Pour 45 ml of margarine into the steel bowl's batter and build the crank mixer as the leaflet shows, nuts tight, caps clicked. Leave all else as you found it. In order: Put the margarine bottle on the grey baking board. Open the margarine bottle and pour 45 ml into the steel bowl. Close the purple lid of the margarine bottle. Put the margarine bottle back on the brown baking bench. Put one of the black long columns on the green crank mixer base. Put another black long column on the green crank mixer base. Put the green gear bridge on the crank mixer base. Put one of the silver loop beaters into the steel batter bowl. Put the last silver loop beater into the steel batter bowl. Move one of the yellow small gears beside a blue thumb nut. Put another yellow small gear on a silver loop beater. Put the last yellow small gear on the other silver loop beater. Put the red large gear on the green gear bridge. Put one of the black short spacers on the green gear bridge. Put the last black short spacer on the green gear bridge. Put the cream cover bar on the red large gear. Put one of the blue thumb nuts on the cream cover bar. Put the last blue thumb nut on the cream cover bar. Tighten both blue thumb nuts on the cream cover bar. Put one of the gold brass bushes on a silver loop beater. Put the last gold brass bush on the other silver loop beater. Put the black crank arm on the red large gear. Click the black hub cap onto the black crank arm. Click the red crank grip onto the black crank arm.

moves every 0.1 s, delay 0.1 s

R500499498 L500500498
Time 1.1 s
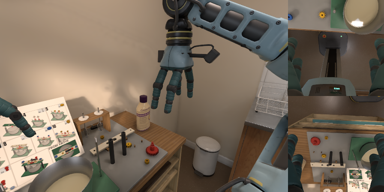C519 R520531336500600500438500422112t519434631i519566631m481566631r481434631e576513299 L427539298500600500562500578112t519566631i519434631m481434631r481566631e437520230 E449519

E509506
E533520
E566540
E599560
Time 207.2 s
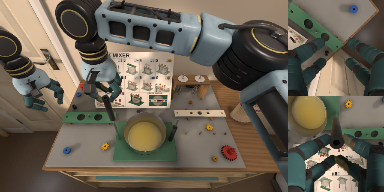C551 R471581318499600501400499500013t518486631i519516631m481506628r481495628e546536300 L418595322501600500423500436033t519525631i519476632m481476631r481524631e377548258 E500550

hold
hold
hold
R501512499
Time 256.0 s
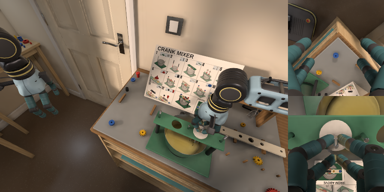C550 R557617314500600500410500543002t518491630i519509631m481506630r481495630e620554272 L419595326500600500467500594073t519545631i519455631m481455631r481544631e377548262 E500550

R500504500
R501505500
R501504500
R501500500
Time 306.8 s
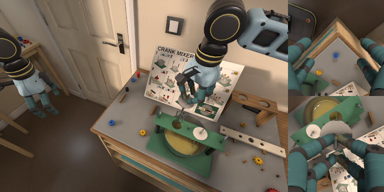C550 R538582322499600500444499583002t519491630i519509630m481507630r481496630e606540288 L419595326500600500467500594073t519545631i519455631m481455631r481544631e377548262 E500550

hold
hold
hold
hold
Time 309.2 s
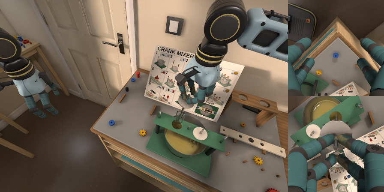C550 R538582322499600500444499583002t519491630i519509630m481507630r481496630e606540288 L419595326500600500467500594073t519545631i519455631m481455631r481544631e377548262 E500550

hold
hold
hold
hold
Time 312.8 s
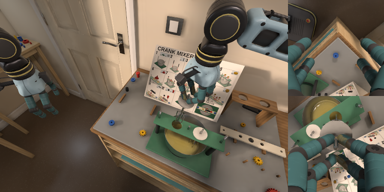C550 R538582322499600500444499583002t519491630i519509630m481507630r481496630e606540288 L419595326500600500467500594073t519545631i519455631m481455631r481544631e377548262 E500550

hold
hold
R500507498500498498500
R499515498500497497500
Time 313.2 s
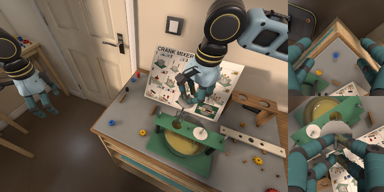C550 R538582322500600500444499583002t519491630i519509630m481507630r481496630e606540288 L419595326500600500467500594073t519545631i519455631m481455631r481544631e377548262 E500550

R498516498
R499513499
R500509498
R501507498501500500500
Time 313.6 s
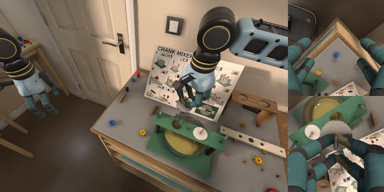C550 R538587322502600500441501581002t519491630i519509630m481507630r481496630e606542289 L419595326500600500467500594073t519545631i519455631m481455631r481544631e377548262 E500550

R501504498
hold
hold
hold
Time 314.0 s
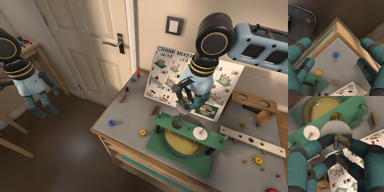C550 R538589322502600501441501581002t519491630i519509630m481507630r481496630e606542289 L419595326500600500467500594073t519545631i519455631m481455631r481544631e377548262 E500550

hold
hold
hold
R501512499
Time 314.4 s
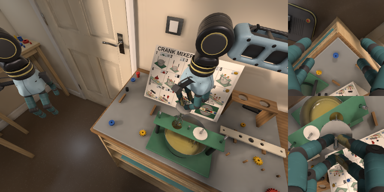C550 R538589322502600501442501581002t519491630i519509630m481507630r481496630e606542289 L419595326500600500467500594073t519545631i519455631m481455631r481544631e377548262 E500550

R501525499
R501535499
R500539499
R500540499e501514501
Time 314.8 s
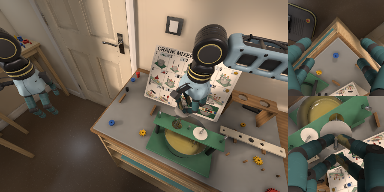C550 R538599322502600501442501581002t519491630i519509630m481507630r481496630e606547290 L419595326500600500467500594073t519545631i519455631m481455631r481544631e377548262 E500550

R501540498e500513501
R501536498e499510501
R501530498e498512502
R500518499e499508501
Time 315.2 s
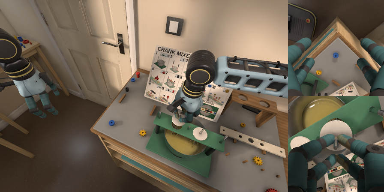C550 R538613321503600501442501581002t519491630i519509630m481507630r481496630e606551290 L419596326500600500467500594073t519545631i519455631m481455631r481544631e377549262 E500550

R500508499
hold
hold
hold
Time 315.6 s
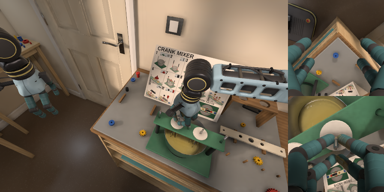C550 R538615322502600501442501581002t519491630i519509630m481507630r481496630e606552290 L419595326500600500467500594073t519545631i519455631m481455631r481544631e377548262 E500550

R501499499
hold
hold
hold
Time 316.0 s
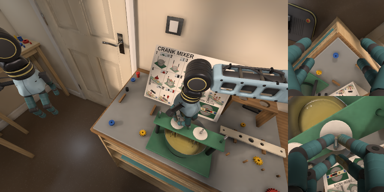C550 R538615322502600501442501581002t519491630i519509630m481507630r481496630e606552290 L419595326500600500467500594073t519545631i519455631m481455631r481544631e377548262 E500550

hold
hold
hold
hold
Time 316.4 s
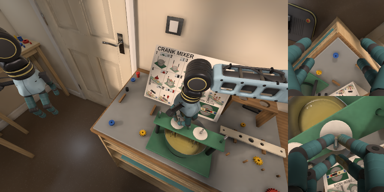C550 R538615322502600501442501581002t519491630i519509630m481507630r481496630e606552290 L419595326500600500467500594073t519545631i519455631m481455631r481544631e377548262 E500550

hold
hold
hold
Rt499509496i501487494
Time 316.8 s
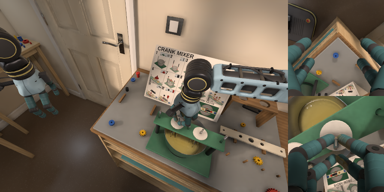C550 R538615322502600501442501581002t519491630i519509630m481507630r481496630e606552290 L419595326500600500467500594073t519545631i519455631m481455631r481544631e377548262 E500550

hold
hold
hold
hold
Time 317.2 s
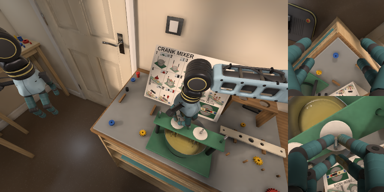C550 R538615322502600501442501581002t518491630i519509630m481507630r481496630e606552290 L419595326500600500467500594073t519545631i519455631m481455631r481544631e377548262 E500550

hold
hold
hold
hold
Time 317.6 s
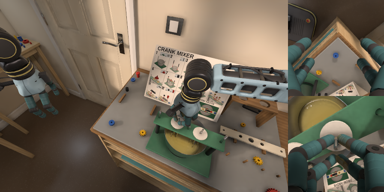C550 R538615322502600501442501581002t518491630i519509630m481507630r481496630e606552290 L419595326500600500467500594073t519545631i519455631m481455631r481544631e377548262 E500550

hold
hold
hold
hold
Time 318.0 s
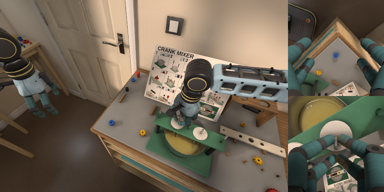C550 R538615322502600501442501581002t518491630i519509630m481507630r481496630e606552290 L419595326500600500467500594073t519545631i519455631m481455631r481544631e377548262 E500550

hold
hold
hold
hold
